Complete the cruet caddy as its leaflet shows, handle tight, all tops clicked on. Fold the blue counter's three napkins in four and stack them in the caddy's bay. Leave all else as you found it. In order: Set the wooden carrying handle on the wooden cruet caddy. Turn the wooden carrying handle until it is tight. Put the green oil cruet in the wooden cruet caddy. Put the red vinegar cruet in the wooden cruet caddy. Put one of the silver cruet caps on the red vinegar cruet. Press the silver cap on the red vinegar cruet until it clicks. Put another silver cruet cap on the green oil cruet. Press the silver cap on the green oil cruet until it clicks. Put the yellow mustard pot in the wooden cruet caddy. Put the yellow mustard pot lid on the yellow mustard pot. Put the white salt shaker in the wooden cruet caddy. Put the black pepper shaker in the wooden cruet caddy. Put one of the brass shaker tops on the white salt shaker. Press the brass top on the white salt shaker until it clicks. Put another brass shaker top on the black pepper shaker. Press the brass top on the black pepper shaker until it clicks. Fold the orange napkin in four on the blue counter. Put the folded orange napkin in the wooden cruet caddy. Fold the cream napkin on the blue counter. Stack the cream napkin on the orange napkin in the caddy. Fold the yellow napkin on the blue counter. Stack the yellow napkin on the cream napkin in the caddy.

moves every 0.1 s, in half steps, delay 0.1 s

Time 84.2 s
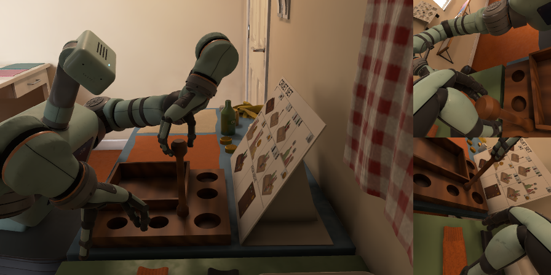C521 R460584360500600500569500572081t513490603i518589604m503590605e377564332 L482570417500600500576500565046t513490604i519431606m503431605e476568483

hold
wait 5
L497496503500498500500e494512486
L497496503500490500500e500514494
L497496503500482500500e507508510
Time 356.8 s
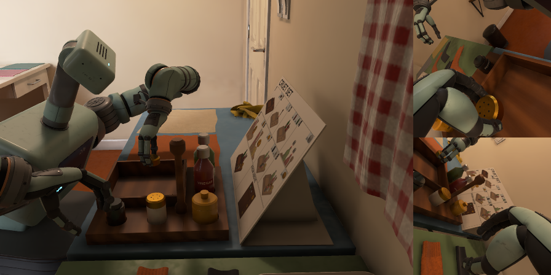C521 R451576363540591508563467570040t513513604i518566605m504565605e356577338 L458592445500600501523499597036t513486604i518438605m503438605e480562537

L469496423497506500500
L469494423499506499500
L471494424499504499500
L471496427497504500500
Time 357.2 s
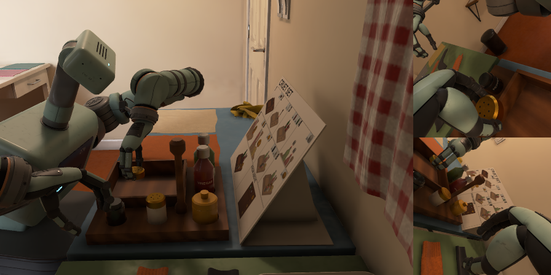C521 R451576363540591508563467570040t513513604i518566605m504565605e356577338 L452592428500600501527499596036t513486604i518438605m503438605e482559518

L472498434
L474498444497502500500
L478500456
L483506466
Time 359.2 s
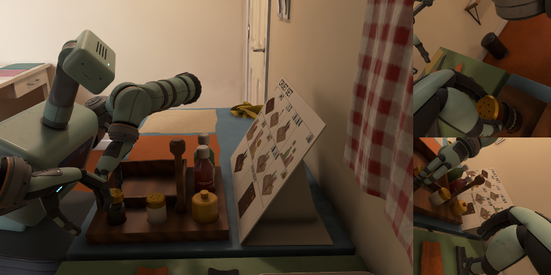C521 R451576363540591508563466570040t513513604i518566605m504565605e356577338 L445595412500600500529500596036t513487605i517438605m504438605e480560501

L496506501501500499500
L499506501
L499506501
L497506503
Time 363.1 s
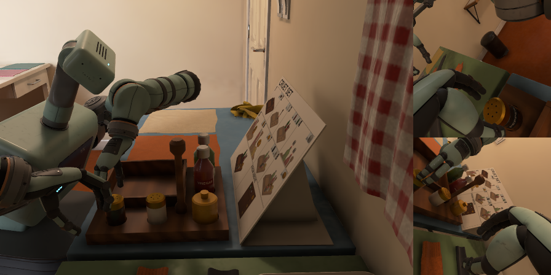C521 R451576363540591508563466570040t513513604i518566605m504565605e356577338 L445594413501600500529499596054t513494605i518428605m504428605e480558502

hold
Lt500496500i500503500m500503500
Lt500494500i500505500m500505500
hold
Lt500495500i500505500m500505500
Lt500496500i500505500m500505500
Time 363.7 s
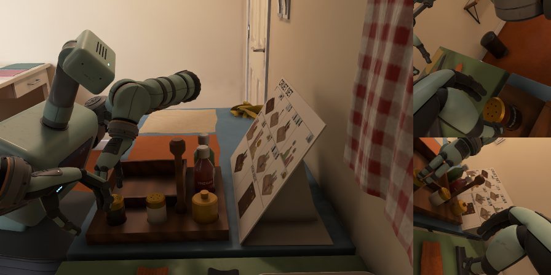C521 R451576363540591508563466570040t513513604i518566605m504565605e356577338 L445594413501600500529499596045t513489605i518432605m504432605e480558502

Lt500496500i500505500m499505500
Lt499496500i500505500m499505500
Lt499496500i500505500m500505500
Lt500496500i500505500m500505500
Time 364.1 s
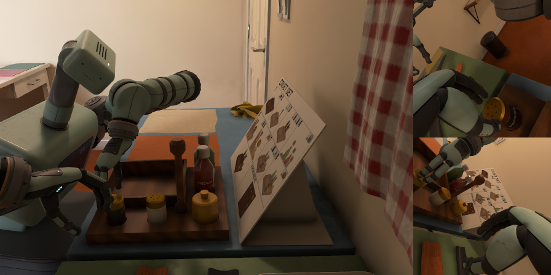C521 R451576363540591508563466570040t513513604i518566605m504565605e356577338 L445594413501600500529499596034t513485605i518438605m503438605e480558502

Lt500496500i500505500m500505500
Lt500495500i500505500m500505500
Lt500495500i500505500m500505500
Lt500495500i500505500m500505500
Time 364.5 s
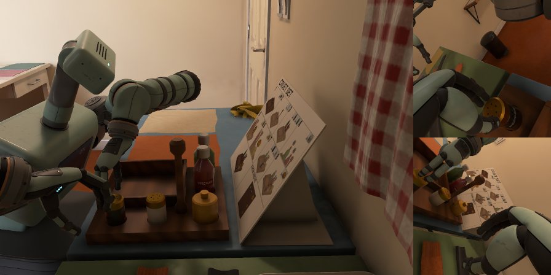C521 R451576363540591508563466570040t513513604i518566605m504565605e356577338 L445594413501600500529499596024t513480605i518444605m503444605e480558502

Lt500495500i500505500m500505500
Lt500495500i500506500m500506500
Lt500495500i500506500m500505500
Lt500495500
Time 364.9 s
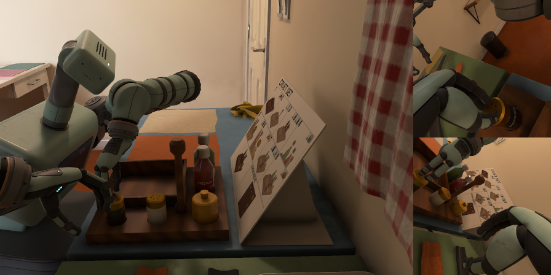C521 R451576363540591508563466570040t513513604i518566605m504565605e356577338 L445594413501600500529499596012t513474605i518450606m503451606e480558502

Lt500495500
Lt500497499i500503499m500502499
Lt500493498i500505498m500503499
Lt500498500i500499500m500501500
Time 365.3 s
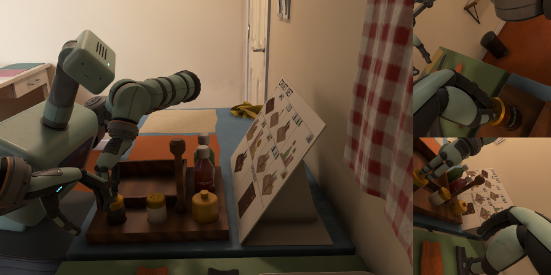C521 R451576363540591508563466570040t513513604i518566605m504565605e356577338 L445594413501600500529499596003t513469604i518454605m503453605e480558502

Li500498500m500499500
Li500497501
Lm500499500
hold
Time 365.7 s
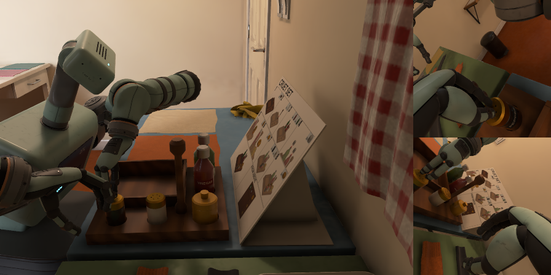C521 R451576363540591508563466570040t513513604i518566605m504565605e356577338 L445594413501600500529499596002t513468605i518453605m503453605e480558502

hold
L499500501
L499504501
L497506503
L497506503
L500506503
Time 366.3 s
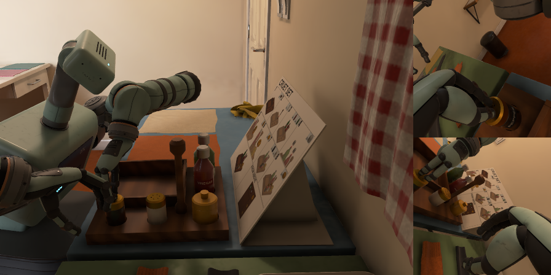C521 R451576363540591508563466570040t513513604i518566605m504565605e356577338 L445595413501600500529499596002t513468605i518453605m503453605e480559501

L500508503
L500512503
L500514503
L501518501
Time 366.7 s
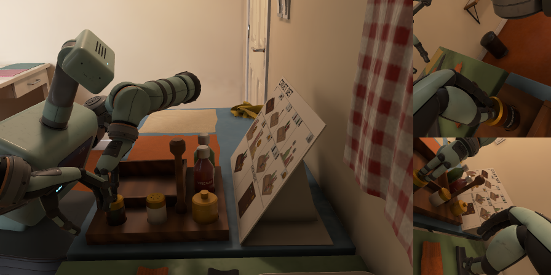C521 R450576363540591508563466570040t513513604i518566605m504565605e356577337 L445595413501600500529500596002t513468605i518453605m503453605e480560502

L501520501
L500524503
L501526501
hold
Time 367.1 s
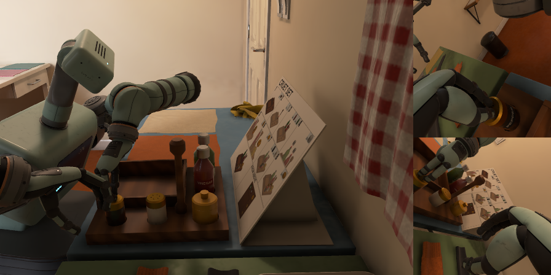C521 R450576363540591508563466570040t513513604i518566605m504565605e356577337 L445595413501600500529500596002t513468604i518453605m503453605e480560502

hold
L501520501
L501514501
L501508501
L500500503
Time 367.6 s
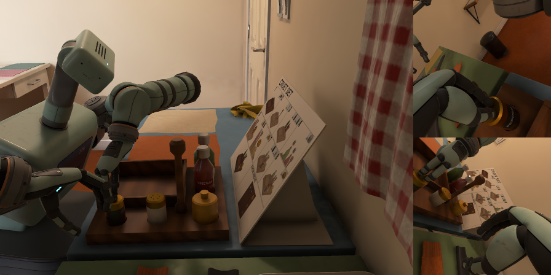C521 R451576363540591508563466570040t513513604i518566605m504565605e356577337 L445595413501600501529499596002t513468605i518453605m503453605e480560501

L500496503
L500492503i500501500
hold
L497494503
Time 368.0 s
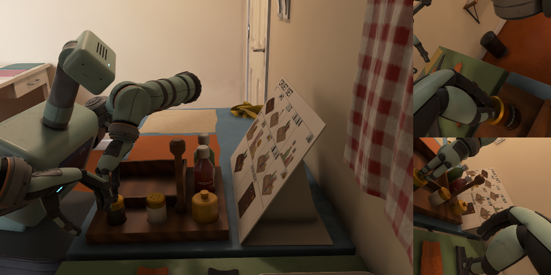C521 R451576363540591508563466570040t513513604i518566605m504565605e356577338 L445595413501600501529499596002t513468605i518454605m503453605e480559502

hold
Li500499500
Lt500503500i500497500m500497500
Lt500508500i500491500m500492500
Lt500513500i500486500m500487500
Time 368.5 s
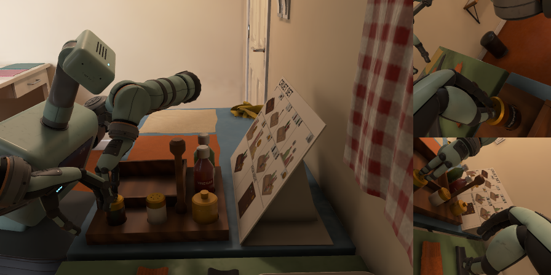C521 R451576363540591508563466570040t513513604i518566605m504565605e356577338 L445594413501600500529499596004t513469605i518452605m503452605e480559502

Lt500517500i500483500m500483500
Lt500519500i500482500m500482500
Lt500515500i500486500m500486500
hold
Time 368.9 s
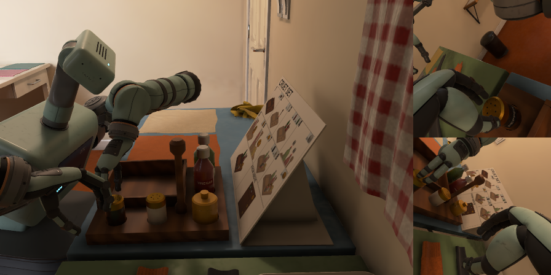C521 R451576363540591508563466570040t513513604i518566605m504565605e356577338 L445594413501600500529499596042t513488605i518433605m503433605e480559502

hold
hold
hold
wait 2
L499506501
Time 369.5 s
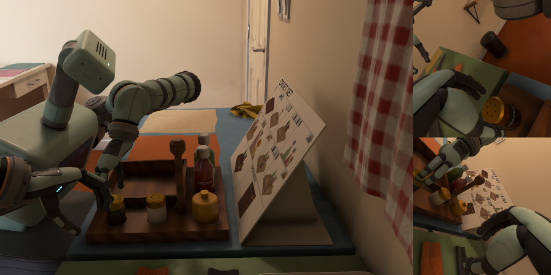C521 R451576363540591508563466570040t513513604i518566605m504565605e356577338 L445594413501600500529499596054t513494605i518427605m503428605e480559502

L497516500
L497518500
L496516501
L497508503
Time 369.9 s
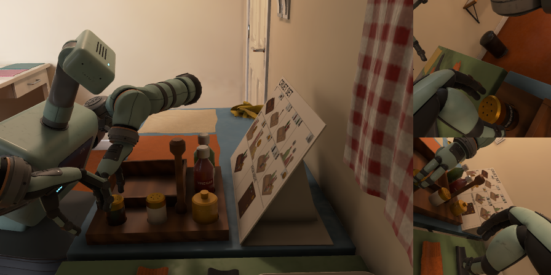C521 R451576363540591508563466570040t513513604i518566605m504565605e356577338 L445598412501600500529499596054t513494605i518427605m503428605e481561501

hold
hold
Lt500495500i500505500m500505500
hold
L499498501i500505500m500505500
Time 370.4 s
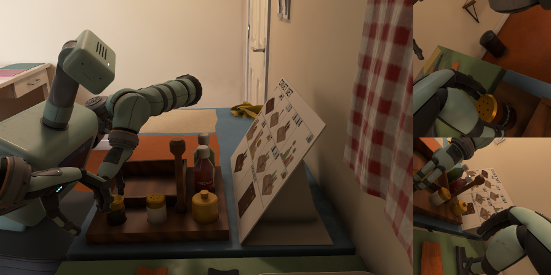C521 R451576363540591508563466570040t513513604i518566605m504565605e356577338 L445599413501600500529499596050t513492605i518429605m503430605e481561501

Lt500496500i500505500m500505500
Lt500496500i500505500m500505500
Li500505500m500505500
Lt500496500i500505500m500505500
